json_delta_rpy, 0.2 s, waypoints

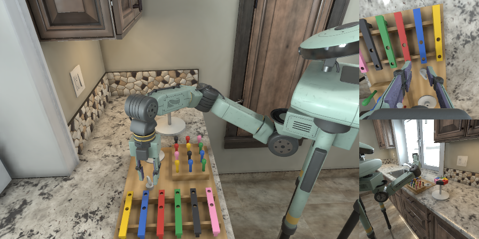R 534 466 124, -2 4 -100, 89 46 1, 36. Base. Camera 146 832 654, 49 -70 -52, -82 -57 -2

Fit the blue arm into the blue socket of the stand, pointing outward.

{"arm": {"position": {"x": -5.8, "y": 39.0, "z": -20.0}, "rotation": {"roll": -5.7, "pitch": -3.2, "yaw": 5.7}}}
